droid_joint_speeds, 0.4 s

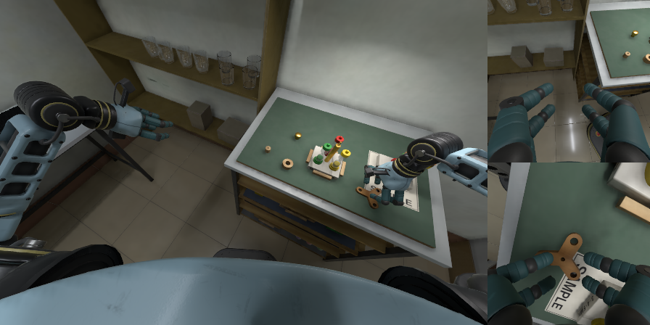R joints 45 89 -63 112 -96 77 -158, 368 -420 32, -5 0 -100, 100 1 -5, 35, tips 19 -26 110, 19 25 110, -19 25 110, -19 -26 110. L joints -2 61 16 132 -107 77 -87, 461 277 203, 58 -34 -74, -50 -86 0, 43, tips 19 29 131, 19 -30 131, -19 -29 131, -19 29 131. Torso joints 726. Base. Camera 122 4 552, 54 3 -84, 6 -100 0

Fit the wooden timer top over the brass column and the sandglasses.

[-0.06, -0.08, -0.05, -0.08, -0.07, -0.07, 0.00, 0.68, 0.000, 0.000, 0.000, 0.000, 0.000, 0.000, 0.000, 0.000, 0.000, 0.000, 0.000, 0.000, 0.00, 0.00, 0.00, 0.00, 0.00, 0.00, 0.00, 0.62, 0.000, 0.000, 0.000, 0.000, 0.000, 0.000, 0.000, 0.000, 0.000, 0.000, 0.000, 0.000, 0.000, 0.000, 0.000, 0.000]
